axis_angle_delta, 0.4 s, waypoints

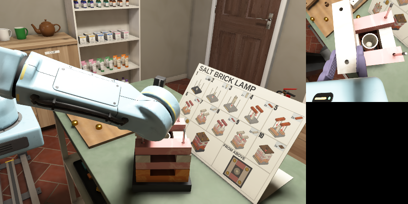R 414 -408 211, 43 67 -61, 84 -54 0, 40. Base. Camera 119 -842 544, 51 73 -46, 83 -56 2

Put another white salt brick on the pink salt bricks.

position: 0.0 0.1 -0.5; gripper: 3.0
base: 0.0 0.0 0.0
